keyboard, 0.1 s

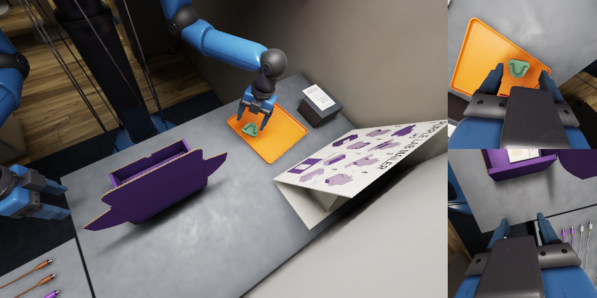R -361 547 122, 31 95 -1, 48 -16 -86, 60. L 144 595 427, -7 99 -13, -90 -1 43, 77. Base. Camera 678, 7 88 46, 100 -8 0

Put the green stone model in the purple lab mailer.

L> d2 f1 w1
